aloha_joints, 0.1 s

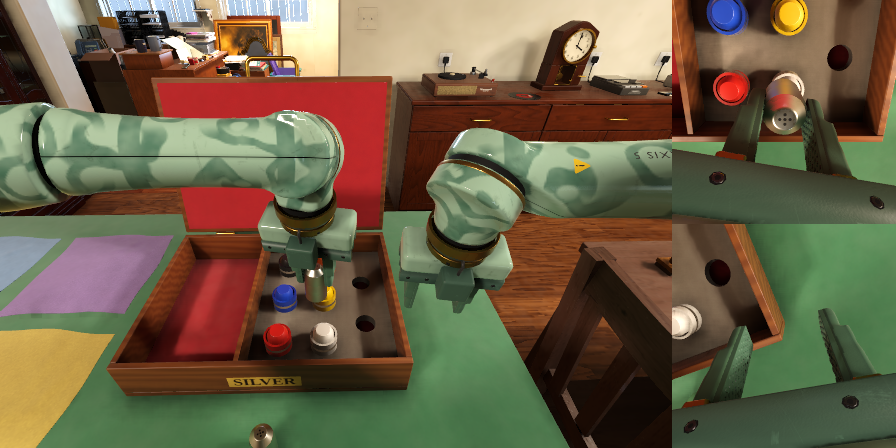R joints 119 36 -101 116 -121 99 -123, 489 -132 173, 21 -2 -98, -14 -99 0, 54. L joints 117 18 -99 96 121 -96 97, 531 30 180, 20 -3 -98, -18 -98 -1, 30. Torso joints 237. Base. Head 0 35. Camera 199 0 507, 81 0 -58, 0 -100 0
[2.042, 0.308, -1.729, 1.679, 2.113, -1.674, 1.688, 0.27, 2.077, 0.627, -1.765, 2.023, -2.113, 1.723, -2.143, 0.49, 0.237, 0.000, 0.000, 0.000, 0.000, 0.619]

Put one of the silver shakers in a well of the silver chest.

[2.001, 0.207, -1.720, 1.558, 2.092, -1.666, 1.634, 0.20, 2.105, 0.748, -1.786, 2.052, -2.070, 1.740, -2.236, 0.49, 0.237, 0.000, 0.000, 0.000, 0.000, 0.619]
